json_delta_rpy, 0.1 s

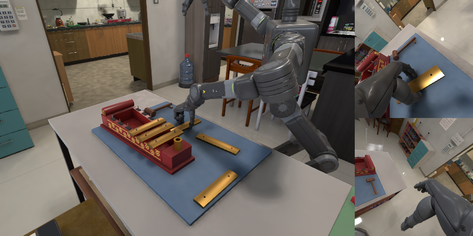R 436 -29 477, 0 0 -100, 100 0 0, 96, tips 15 -12 123, 21 106 124, 4 106 125, -13 107 122, -28 104 102. L 404 303 29, 0 0 -100, -82 57 0, 46, tips 15 -16 125, 23 -77 126, 6 -78 125, -10 -40 66, -21 -39 60. Base. Camera 209 1125 532, 24 -84 -49, -96 -27 -1

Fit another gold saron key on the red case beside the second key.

{"left": {"position": {"x": -0.6, "y": 0.2, "z": -0.4}}}
